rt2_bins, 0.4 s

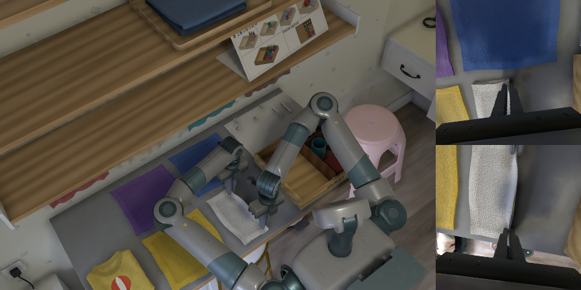R 371 43 17, 0 10 -100, 0 -100 -10, 6. L 574 54 18, 0 9 -100, 0 -100 -9, 7. Base. Camera -320 573 1588, 55 -30 -78, -57 -82 -8

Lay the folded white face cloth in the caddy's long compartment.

0 128 127 132 128 128 128 243 128 127 132 128 128 128 242 128 128 128
